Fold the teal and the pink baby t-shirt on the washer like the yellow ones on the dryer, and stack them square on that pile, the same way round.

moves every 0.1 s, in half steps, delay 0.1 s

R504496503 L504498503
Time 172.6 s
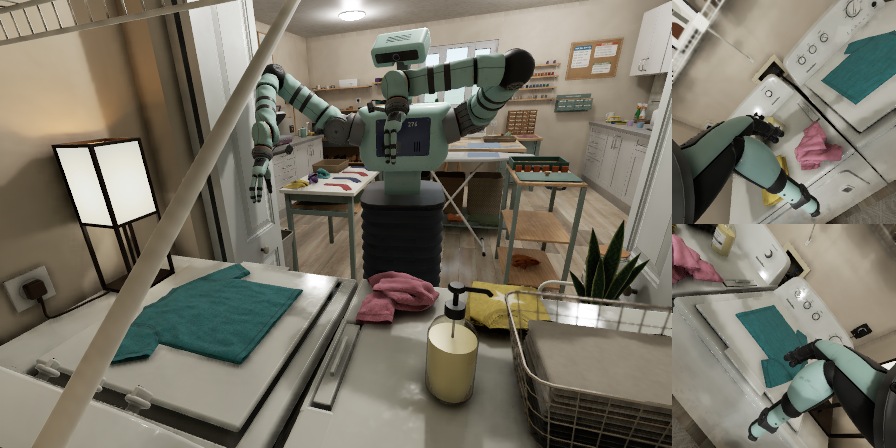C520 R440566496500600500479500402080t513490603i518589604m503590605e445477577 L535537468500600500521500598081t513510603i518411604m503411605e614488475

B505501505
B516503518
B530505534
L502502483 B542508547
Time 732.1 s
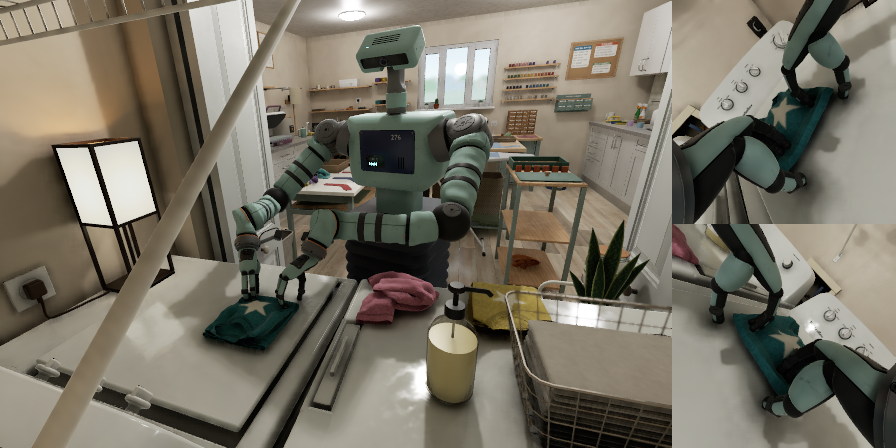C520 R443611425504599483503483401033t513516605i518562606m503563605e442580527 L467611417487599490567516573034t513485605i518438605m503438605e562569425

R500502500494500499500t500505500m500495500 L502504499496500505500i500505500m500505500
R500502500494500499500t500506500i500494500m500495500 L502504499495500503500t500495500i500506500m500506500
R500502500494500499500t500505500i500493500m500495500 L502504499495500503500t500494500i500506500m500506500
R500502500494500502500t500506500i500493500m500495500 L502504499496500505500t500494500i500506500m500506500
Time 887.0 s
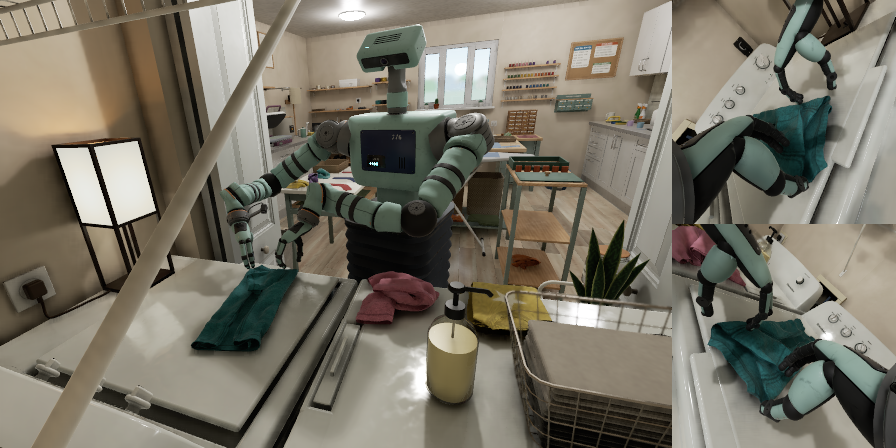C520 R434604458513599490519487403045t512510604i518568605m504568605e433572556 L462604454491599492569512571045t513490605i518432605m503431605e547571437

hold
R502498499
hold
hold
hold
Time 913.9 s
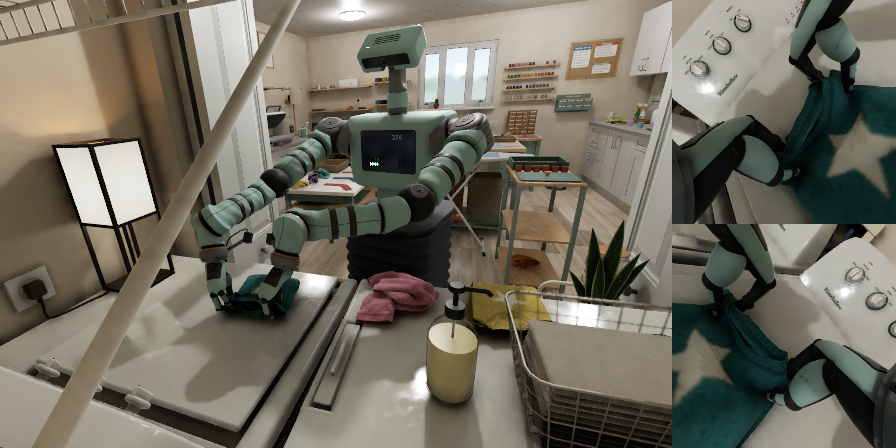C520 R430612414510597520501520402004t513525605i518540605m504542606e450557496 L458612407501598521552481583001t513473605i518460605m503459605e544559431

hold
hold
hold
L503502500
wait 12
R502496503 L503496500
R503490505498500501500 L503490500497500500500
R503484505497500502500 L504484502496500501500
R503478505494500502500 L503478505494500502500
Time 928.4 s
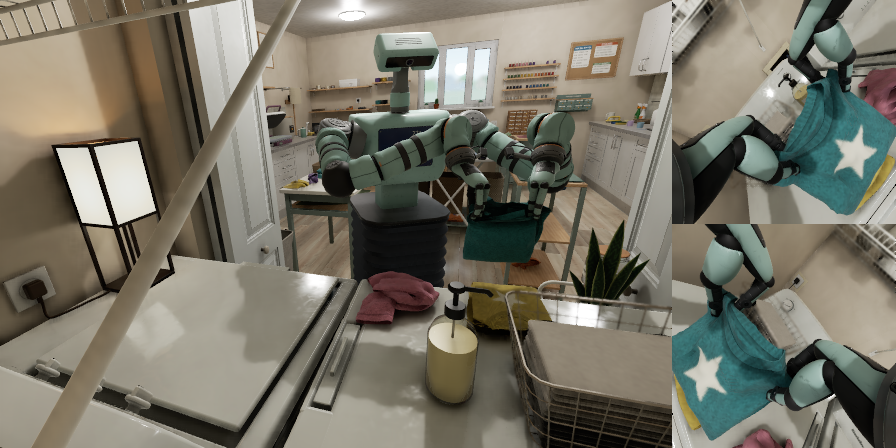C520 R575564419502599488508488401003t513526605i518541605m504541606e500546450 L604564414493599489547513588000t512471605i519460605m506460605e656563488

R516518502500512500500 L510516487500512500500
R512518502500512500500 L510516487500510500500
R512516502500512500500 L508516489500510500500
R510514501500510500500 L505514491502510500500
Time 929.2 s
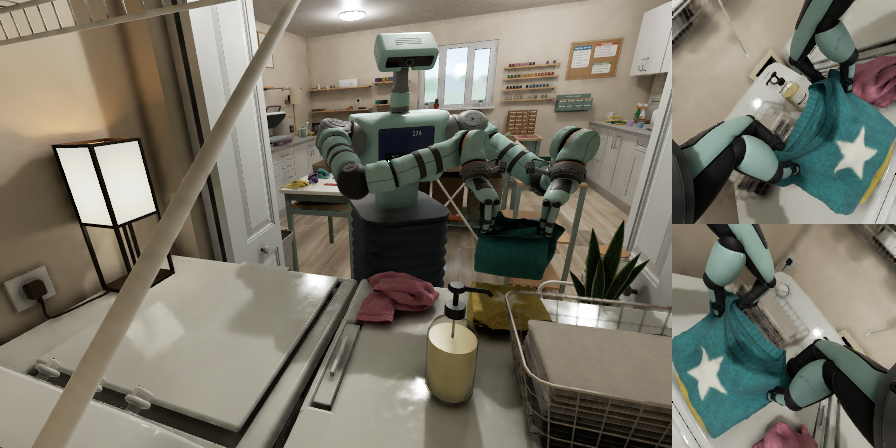C520 R581573419501600490491490401003t512526605i518541605m504541606e509549452 L608572409492599492560511579000t513471605i519460605m506460605e654565488

hold
hold
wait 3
R496498501 L496496501
hold
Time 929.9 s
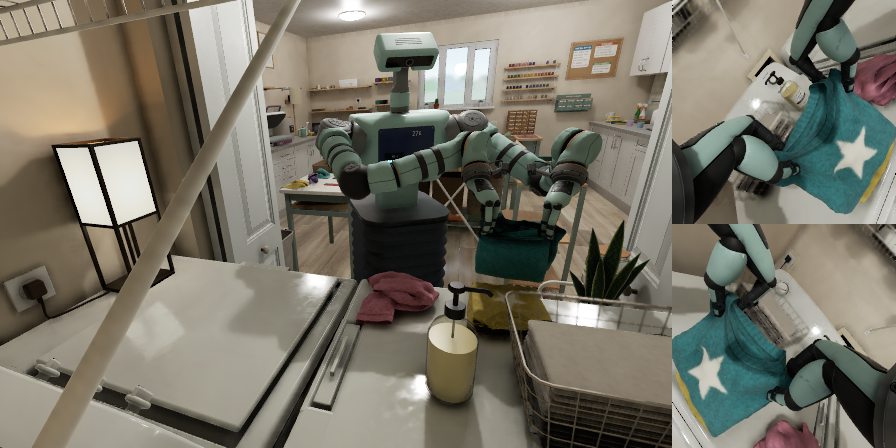C520 R581573419501600490490490401003t512526605i518541605m504541606e510549452 L608573408492599492561511579000t513471605i519460605m506460605e654565488

R496496501 L495496503
hold
hold
R498502502 L498500502500502500500
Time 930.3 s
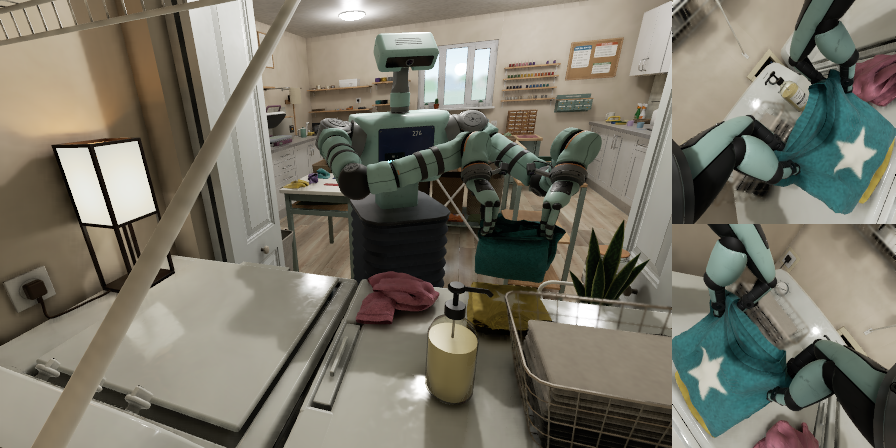C520 R581573418501600490490490401003t512526605i518541605m504541606e510549452 L608573408492599492561511579000t513471605i519460605m506460605e654565488

R498506502500500498500 L496506499
R496508501502500498500 L496510499502500500500
R494510499 L496510497502500498500e488508496
R494512497502500498500 L497510495502500498500
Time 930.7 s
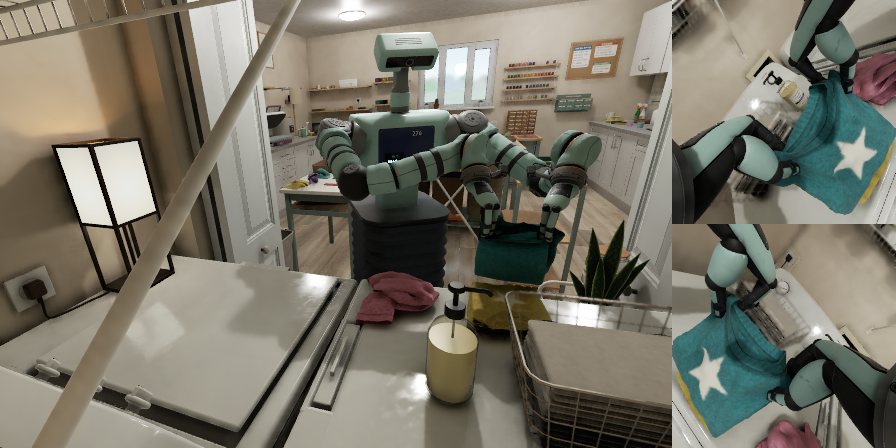C520 R581575418501600491490491401002t512526605i518541605m504541606e509550452 L608575408492599493561511578000t513471605i519460605m506460605e653566488

R495512495502500498500 L495512495502500498500
R495512493502500498500 L493512493
R493512491 L493512491502502498500
R492512487 L492512487
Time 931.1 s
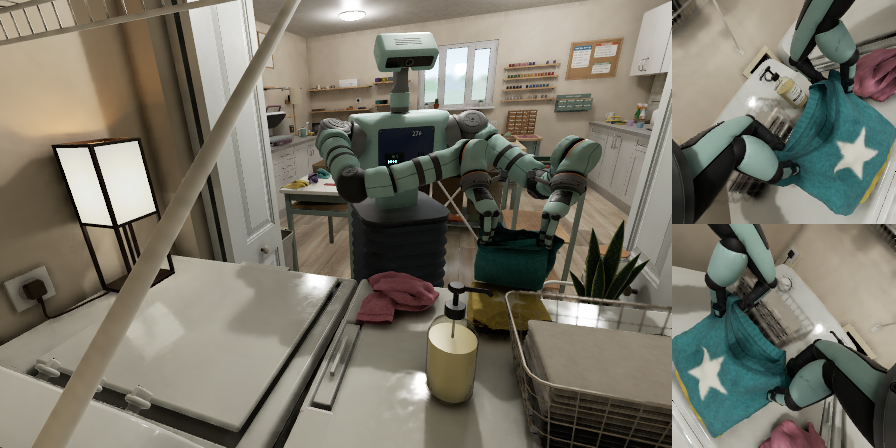C520 R580578417502600493490493401003t512526605i518541605m504541606e508551453 L607578406493600494561509579000t513471605i519460605m506460605e651567487

R488512482 L490512482500500500500
R487512478 L489512478
R487512476 L487512474
R487512476 L487512476
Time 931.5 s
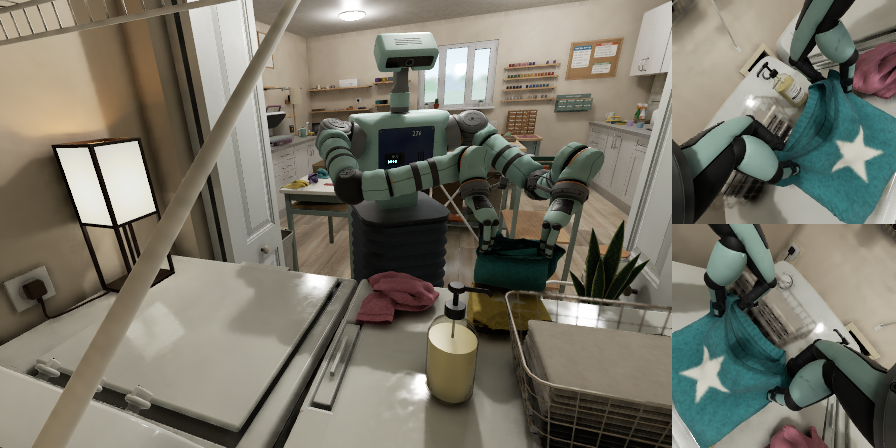C520 R578582412502600493490493401002t512526605i518541605m504541606e507552453 L606582402493600495562508578000t513471605i519460605m506460605e648567485

R489512478 L489512478498500500500
R491514481498500500500 L491514481496500501500
R490514484496500501500 L492514483
R490514484496500501500 L492514485496500501500
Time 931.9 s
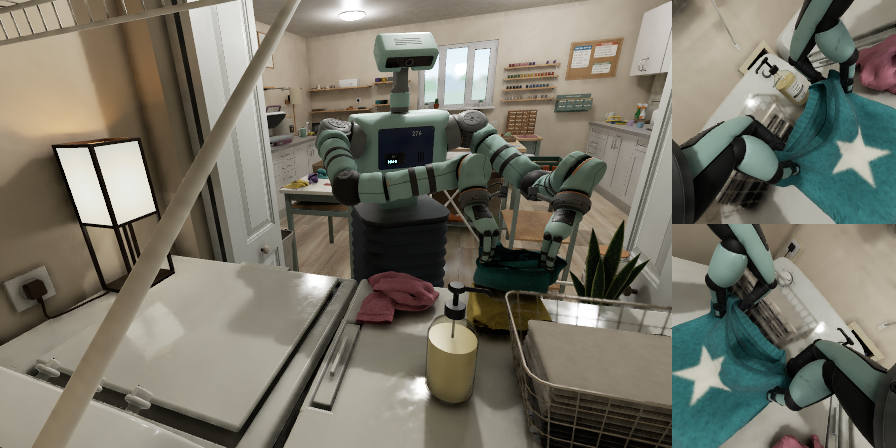C520 R577585407502600493490493401002t512526605i518541605m504541606e506553453 L603585396493600494562509578000t513471605i519460605m506460605e643566482

R492514485496500501500 L492514487494500501500
R492514487496500501500 L492514487
R493514489496500499500 L491512489496500501500
R493514489496500501500 L493512489496500501500
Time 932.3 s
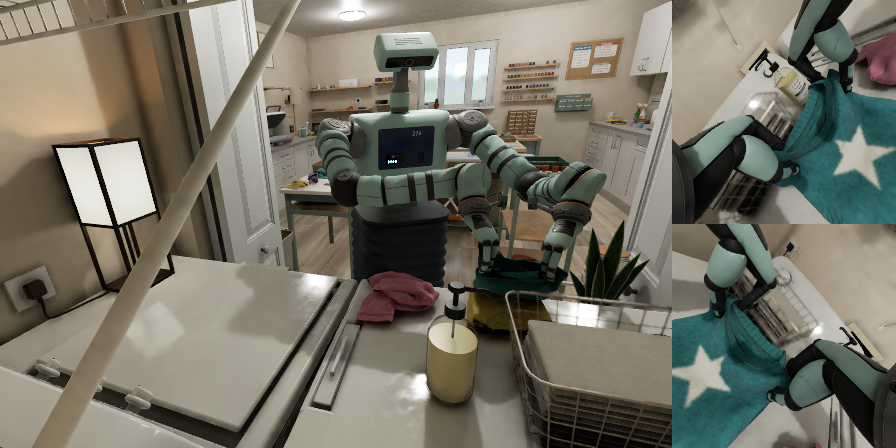C520 R575589403501599489490490401002t512526605i518541605m504541606e505554453 L602589393492599492562512578000t513471605i519460605m506460605e640567481

R493512491496500501500 L495512491496500501500
R495512493496500501500 L495512491494500501500
R495512493496500501500 L495512493
R495510493494500501500 L495510495496500501500
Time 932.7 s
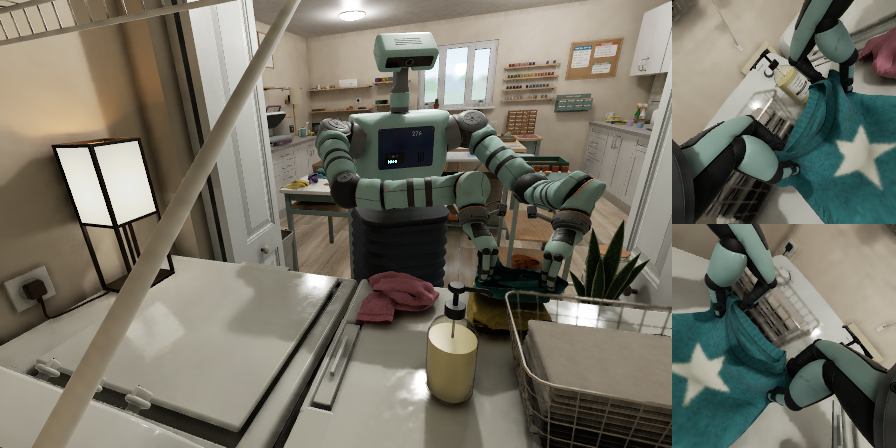C520 R574593400500599487490487401002t512526605i518541605m504541606e505555453 L601593390491599488562515577000t513471605i519460605m506460605e638568481

R495508495 L495508495496498501500
R497508495496500499500 L497508495496500501500
R496508497496500501500 L496508497496500501500
R496506497 L496506497
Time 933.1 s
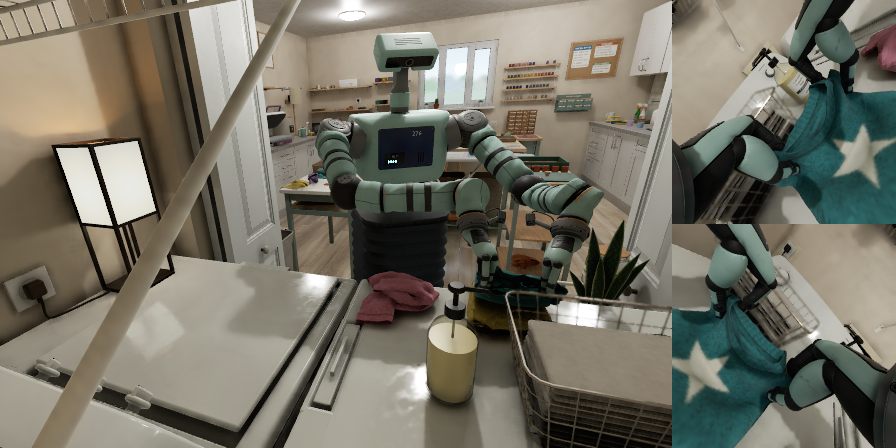C520 R573596398499599483490483402002t512526605i518541605m504541606e505556454 L600595388490598486561518577000t513471605i519460605m506460605e637569481

R496504499 L498504500498500502500
R498502500498500500500 L498500500
L498498502
hold
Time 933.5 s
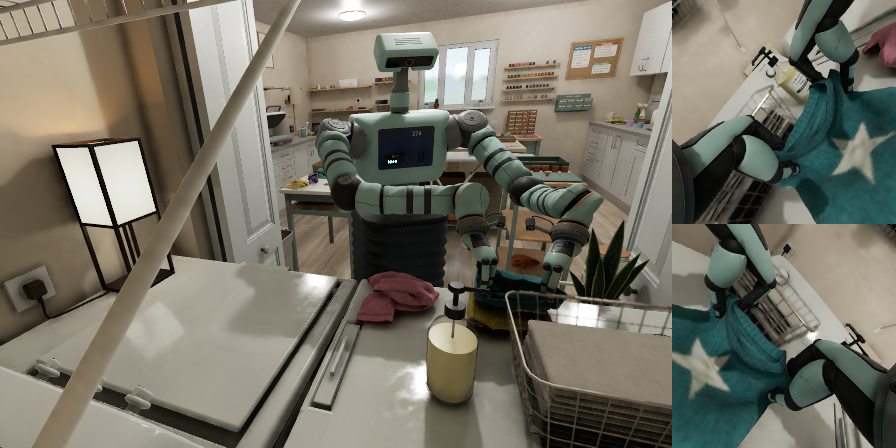C520 R573597397498598482491482402002t512526605i518541605m504541606e505557454 L600597387488598484561520577000t513471605i519460605m506460605e636570481

R497496504
hold
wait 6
R498502500 L498502500
R496508497498500502500 L498508498498500500500
